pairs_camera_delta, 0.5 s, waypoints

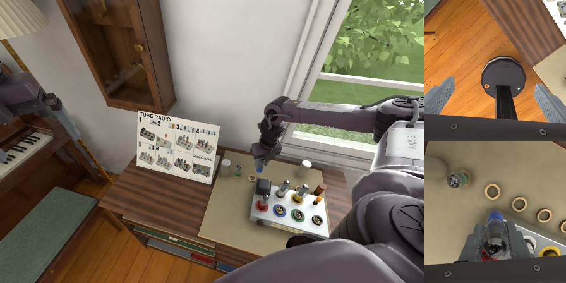R 212 96 778, 0 69 72, 97 -17 17, 30. L -332 3 343, 0 70 72, 88 -34 33, 110. Base. Head -29 46. Camera 798, 0 -69 -72

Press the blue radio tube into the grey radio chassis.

R: position x=+45 y=+61 z=-89 rotation rx=-0.2 ry=+0.1 rz=+0.0 grip=-14 | L: position x=+1 y=+0 z=+0 rotation rx=+0.1 ry=+0.0 rz=+0.0 | base forward=+0 left=+0 turn_left=+0.0 | head pan=+0.1 tilt=+0.0
